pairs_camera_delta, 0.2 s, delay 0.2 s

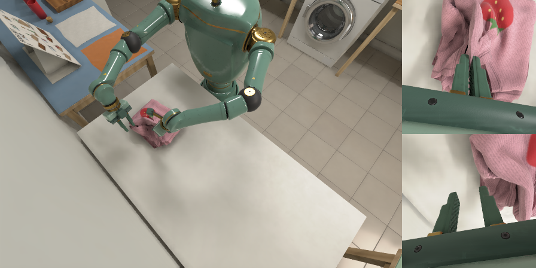R -343 -37 929, 27 66 70, 60 -68 41, 30. L -200 -39 917, -48 5 87, 58 -73 36, 4. Base. Camera 948, -2 -42 -91

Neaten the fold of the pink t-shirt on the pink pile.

R: position x=+0 y=+0 z=+0 | L: position x=-8 y=+11 z=-4 rotation rx=+0.4 ry=+0.0 rz=+0.6 grip=-4 | base forward=+0 left=+0 turn_left=+0.0
